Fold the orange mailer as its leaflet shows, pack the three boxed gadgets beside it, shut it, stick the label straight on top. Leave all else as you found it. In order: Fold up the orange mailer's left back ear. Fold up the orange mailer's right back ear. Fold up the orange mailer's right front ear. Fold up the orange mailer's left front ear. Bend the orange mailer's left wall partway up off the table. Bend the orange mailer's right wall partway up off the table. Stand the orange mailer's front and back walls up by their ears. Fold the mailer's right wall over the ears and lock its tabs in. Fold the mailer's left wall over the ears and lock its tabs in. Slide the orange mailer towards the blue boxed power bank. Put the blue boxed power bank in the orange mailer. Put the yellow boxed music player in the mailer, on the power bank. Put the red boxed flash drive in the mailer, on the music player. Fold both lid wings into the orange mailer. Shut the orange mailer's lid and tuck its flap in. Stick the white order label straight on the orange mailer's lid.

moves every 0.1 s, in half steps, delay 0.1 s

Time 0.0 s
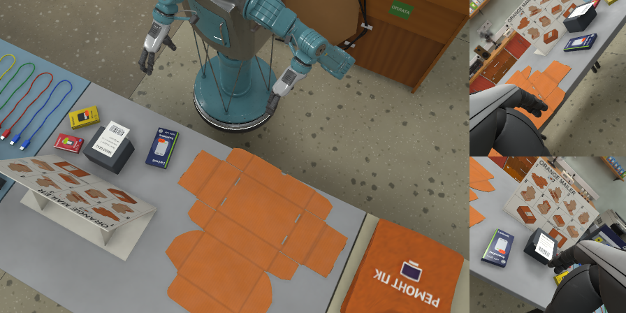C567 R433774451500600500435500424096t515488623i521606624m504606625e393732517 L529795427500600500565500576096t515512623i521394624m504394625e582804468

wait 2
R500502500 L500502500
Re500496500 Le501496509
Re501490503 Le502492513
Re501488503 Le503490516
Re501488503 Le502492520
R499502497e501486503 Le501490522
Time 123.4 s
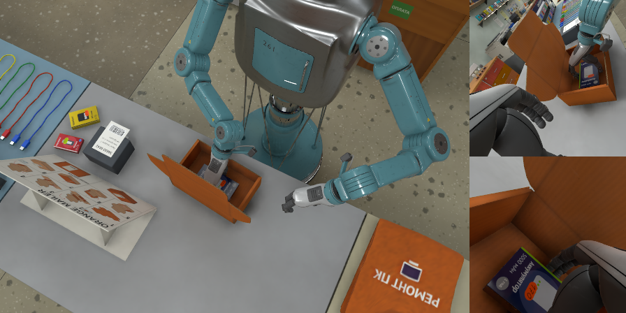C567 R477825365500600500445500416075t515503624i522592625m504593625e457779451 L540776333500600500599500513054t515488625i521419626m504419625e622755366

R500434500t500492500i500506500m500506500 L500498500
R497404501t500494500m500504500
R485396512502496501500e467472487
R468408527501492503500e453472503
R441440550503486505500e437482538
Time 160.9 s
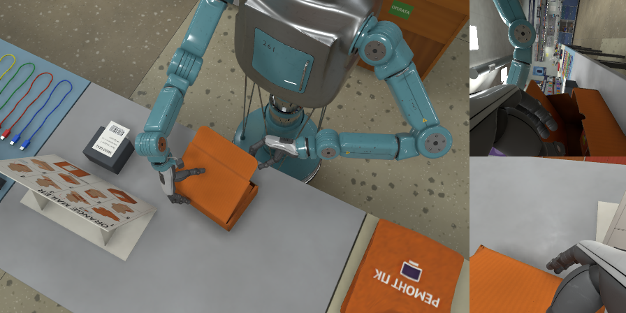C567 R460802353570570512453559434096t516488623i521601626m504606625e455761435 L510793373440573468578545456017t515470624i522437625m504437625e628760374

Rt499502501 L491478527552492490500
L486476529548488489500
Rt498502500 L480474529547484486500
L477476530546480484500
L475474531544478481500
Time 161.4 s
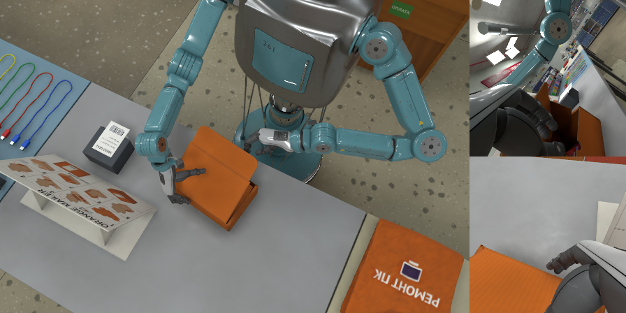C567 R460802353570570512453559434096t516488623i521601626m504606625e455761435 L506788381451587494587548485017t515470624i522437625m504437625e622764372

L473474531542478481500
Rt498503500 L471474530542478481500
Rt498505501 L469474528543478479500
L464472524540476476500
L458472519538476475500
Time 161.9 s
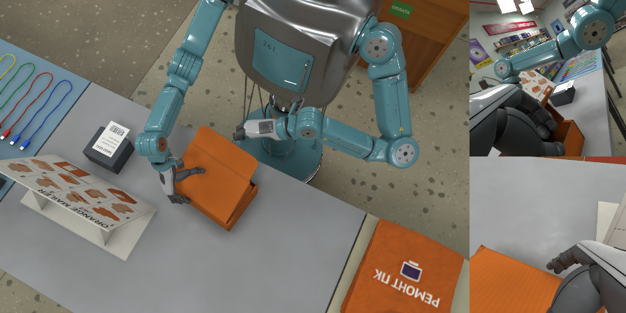C567 R460802353570570512453559434096t515489622i521601626m504606625e455761435 L498780390469592524594525523017t515470624i522437625m504437625e603771370

L450472517535474472500
L452474511531476472500
L470482507517486482500
hold
hold
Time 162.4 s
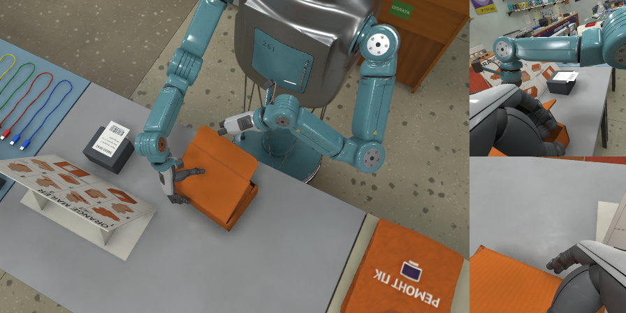C567 R460802353570570512453559434096t515490623i521601626m504606625e455761435 L490776393480591537592505538017t515470624i522437625m504437625e583770368

R500502500 L500500500500500500500
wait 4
Rt499502500
hold
hold
hold
R502502501 L495508490
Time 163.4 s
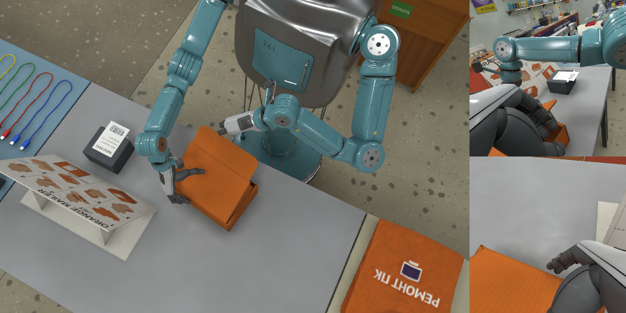C567 R460802353570570512453559434096t515491623i521601626m504606625e455761435 L490776393480591537592505538017t515470624i522437625m504437625e583770368

R504504501502502501500 L491514482
Rt500501500 L496522488
R502502501500500500500 L501528496500502500500m500497501
L506536502497506503500m500495501
Rt500499500 L507544504491508508500m499494502
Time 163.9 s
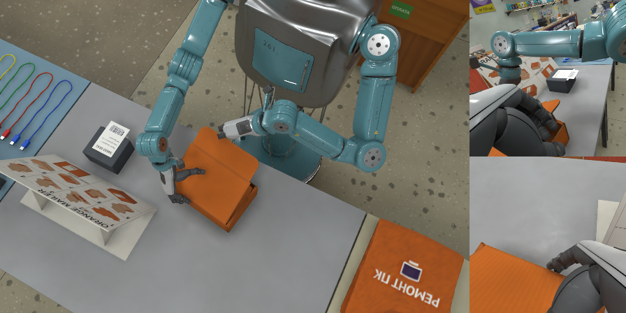C567 R461802354570570512453559434096t515492623i521602625m504608625e455761435 L490782392479591536593508535016t515470624i522437625m505441624e586772369

Rt500496500i500505498 L509546505488512511500m499493502
Rt500496500i500505498 L508548503485512512500m499492503
Rt500497500i500505498m499497501 L502550494485512512500m499491503
Ri500504498m499495501 L497550490486512510500m499490503
L495546484484512509500m499489504
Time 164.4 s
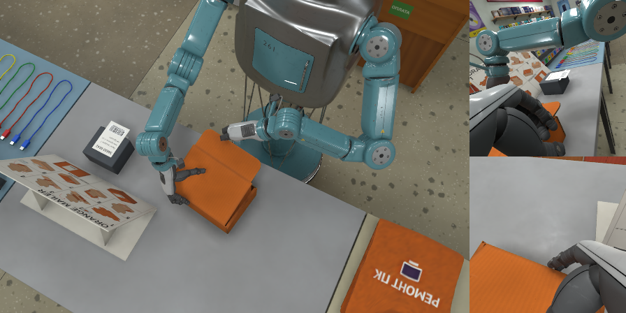C567 R460802353570570512453558434096t515488623i521606624m505611624e455761435 L491793393473592529595520523015t515470624i522437625m505442623e595777373

Ri500503499m499492502 L492542480483512511500m499488504
Rm499490503 L489540475481512513500m498486505
Rm498487503 L487536470481512513500m498484506
R508506507503500497500i499497501m498483504 L484528465479510512500m498482506
R510508508503500499500i499494502m497479504 L483520463478510514500m498480507
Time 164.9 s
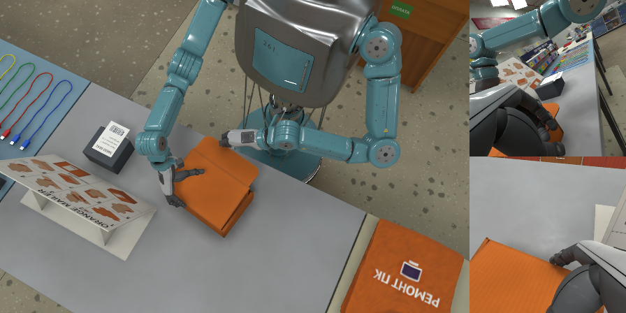C567 R460802353569571510452557433096t515488623i522612622m506617622e454762435 L488802388466592518594533508015t515470624i522437625m504441624e598777374

Ri499493503m497477505 L483514469479512512500m498481505
R506504506501500498500m498481503 L486506474479512512500
R504504506498500499500i500499501m499485502 L486494474482514511500m499491502
R504506506497500501500 L486484474484516509500m499493502
R505508504496500505500t498508503m500492500 L485478476489510507500m499494501
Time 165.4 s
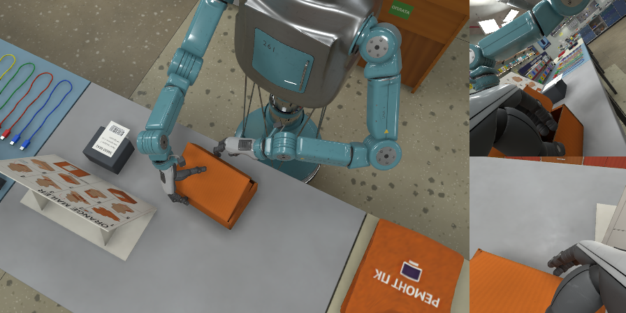C567 R461802354569571510452556432096t519479620i521605625m503597627e454763436 L485803381460591508591541489020t515470624i522437625m504433627e598773370

R507510504494500506500t496511504m500497500 L486480480m499494501
R506514506491500508500t494514505m500501500 L489488488493500508500m499494501
R506516506488500511500t493514505m500505500 L494502492489500509500m499495501
R504516506488500511500t494514504m501506500 L499518497487500508500m499498500
R504516508486500510500t493513503m501506499 L501520498489498509500m500499500
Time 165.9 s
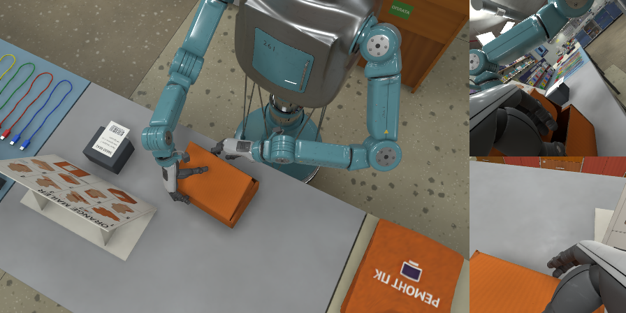C567 R461803354565576505449549429096t517486622i521604625m504601626e455768440 L483804380455589502588544485021t515470624i522437625m504431627e597773370

R504516508486500510500t494512503m500504499 L501520498490498509500m500500499
R504516508486500510500t494510502m500503499e491526533 L501520498491498508500m500501499
R504516506488500511500t494509502e487520532 L501520498492500506500
R503516505491500508500e489516526 L500516500494500504500m499501500
R503512505494500504500t495505501
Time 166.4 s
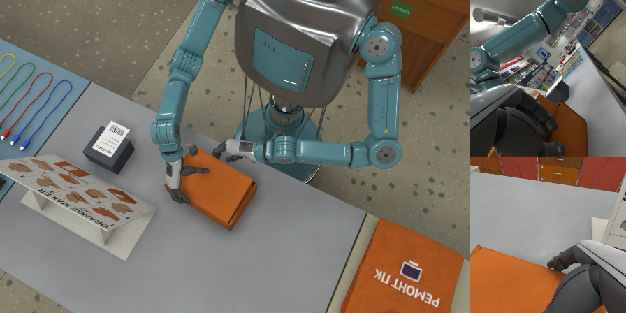C567 R462805355559581496446536424096t515492624i521604625m505608625e453774447 L484810381450587495586548481019t515470624i522437625m504435626e600776374

Rm499498501 L499502496m499500500
Rt495503500 Lm499500500
Rt495502500i500502499 Lm499500500
R499508502497498501500t495501500m499497501 L501496496
R499508497489492507500t495501500e489504513 L516488501m499501500
R499510496480488514500t495500500i500503499m499497501e481504525 L534478505
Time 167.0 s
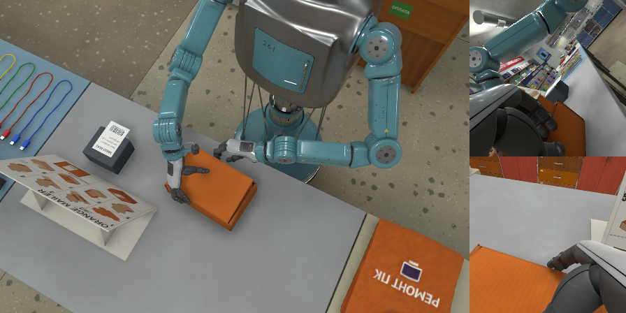C567 R462806355558582495447533422096t515490624i521603625m504607625e452774449 L485809381450586495585548481018t515470624i522437625m503436626e601776374

R500508500473490518500e485516537 L558470492m500501500
R501504504470496519500t497501500i500503499m500500499e495530547 L572466476
R503502505471500518500t497501500 L565468469m501500500
R501502504476500515500m501501499 L550476477
R501502504478498514500t498500500 L542480481
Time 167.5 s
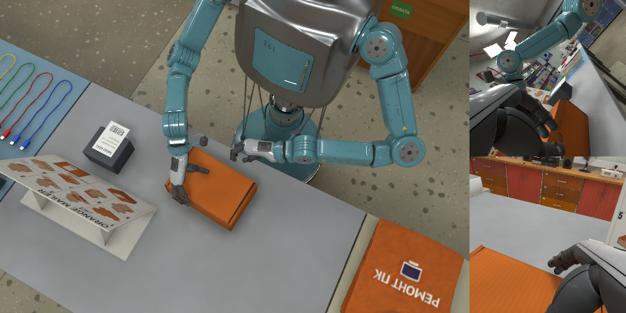C567 R462807355546586479447507416096t513489623i521606624m503605625e450780458 L500801376450586495586548482018t515470624i522437625m504437626e617766371

R501502504479500512500 L538482481
R499508502487500508500t499500499 L525490489
R499514502
R498512499
R498508499t499500500 L498500499
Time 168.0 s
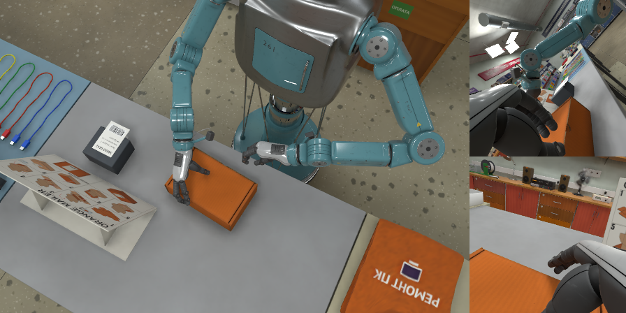C567 R462808355540586470447495415096t515489623i521606624m504606625e451783462 L506798374450586495586548482018t515470624i522437625m504436626e622760369

R500504500
Rt499500500
hold
hold
hold
R485480518494500504500t499506501i500497501m500496500
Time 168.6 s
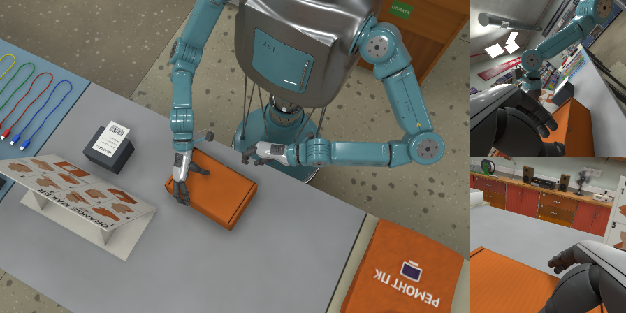C567 R462808356540586470447494415096t515489623i521606624m504606625e451783462 L506798374450586495586548482018t515470624i522437625m504436626e622760369

R468460538491500508500t500511501i500492501m500491500
R448454560487500513500t501514501i500489501m500487500
R436464577484500516500t501511501i500487500m500487500 L500500500
R429470586482500515500i500488500m500487500
R427472585482498515500t500503499i500488500m500488500
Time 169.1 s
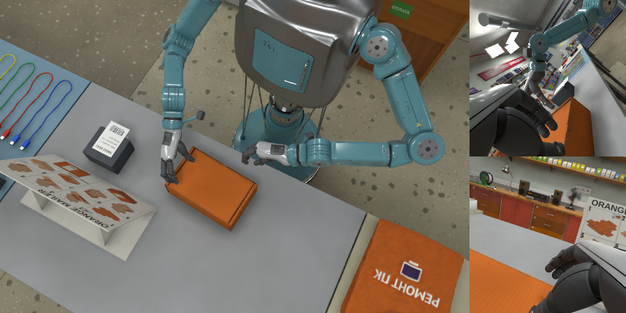C567 R446798374529586458449476417068t515505626i521589625m504588625e442783482 L506798374450586495585549482018t515470624i522437625m504436626e622760369

R427476585482498517500t500500498i500488500m500488500e458470612
R426482587482500517500t500506499i500488500m500488500e463460616
R426488589482500517500t500511500i500488500m500488500
R426494589482500517500t500511500i500488500m500489500
R426500587482500515500t500511500i500495500m500496500
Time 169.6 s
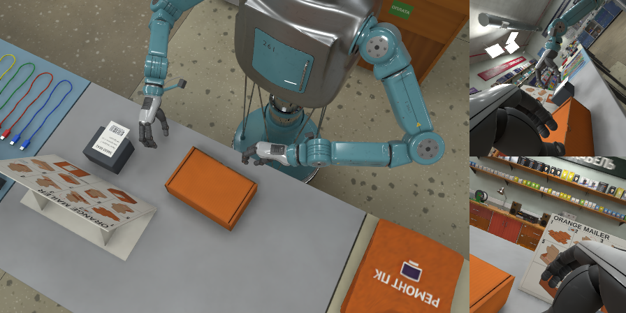C567 R428794395517582445454457422043t515513625i521572625m504572625e434772513 L506798374450586495585549482018t515470624i522437625m504436626e622760369

R426502587482498515500t500511500i500495500m500496500
R426504589482500517500t500510500
R424506588482500517500t500504499i500494499m500497500
R426506587482500517500t500501500i500499500m500499500
R433504581482500517500t500502500i500499500
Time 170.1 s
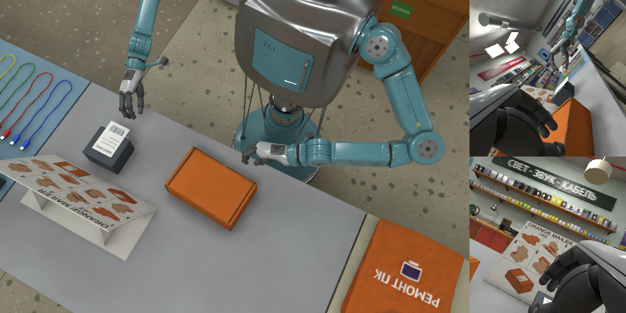C567 R406794420504572431464436432028t515524624i521566625m504567625e432753533 L506798374450586495585549482018t515470624i522437625m504436626e622760369

R457504551490500511500t501512498i500494499m500497499
R483502518t500502500i500501500m499500500
R497500501500500500500
Rt499496501m500502501
hold
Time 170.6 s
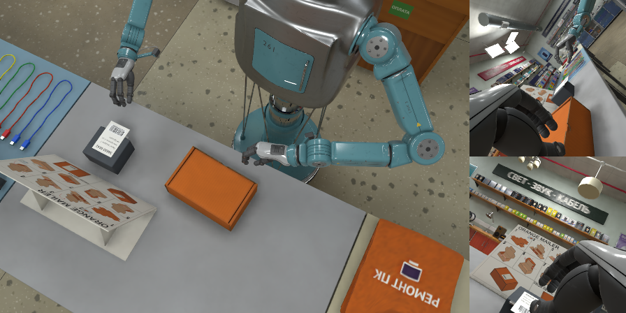C567 R402794425502570428467433434025t515527624i521567625m504567625e432749536 L506798374450586495586548482018t515470624i522437625m504436626e622760369

hold
hold
R492522491487500506500
R489544483475500511500
R488554479472500514500
R489554477472500514500
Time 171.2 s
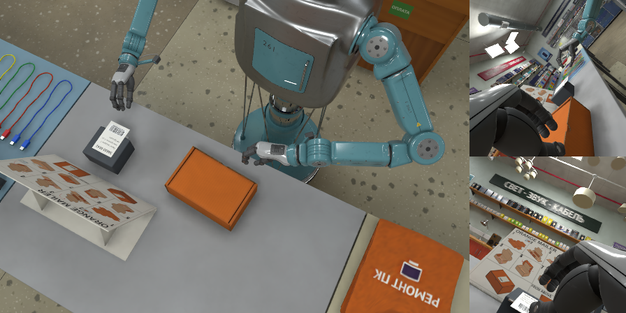C567 R400801422498559419471422444026t515526624i521567625m504568625e435761530 L506798374450586495586548482018t515470624i522437625m504436626e622760369

R487552475472500514500
R487546470477500511500
R486530468487500508500
R486516468
R485508470
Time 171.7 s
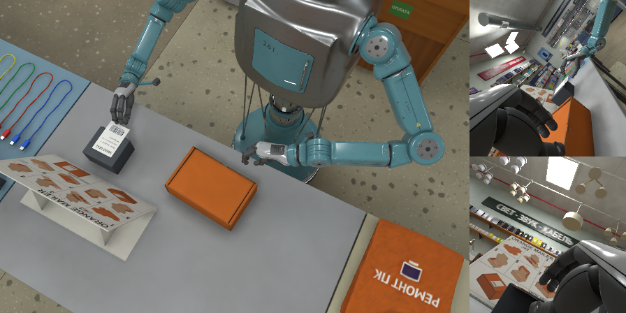C567 R396811412493544411479412458026t515526624i521567625m504568625e438775515 L506798374450586495586548482018t515470624i522437625m504436626e622760369

R486504472500502500500
R489502482
hold
hold
hold
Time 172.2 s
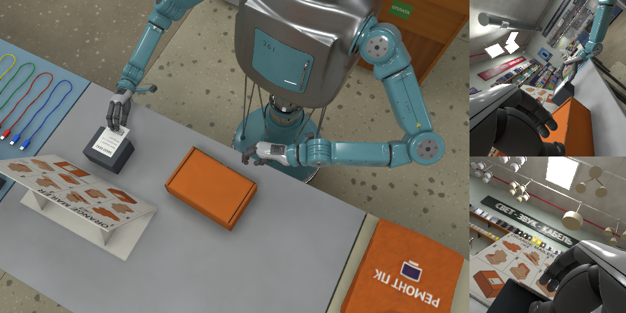C567 R394811409493544411479412458026t515526624i521567625m504568625e437776510 L506798374450586495586548482018t515470624i522437625m504436626e622760369

hold
Rt500504500i500498500m500497500
Rt500506500i500496500m500495500
Rt500506500i500496500m500495500
Rt500505500i500495500m500495500
Rt500504500i500495500m500495500
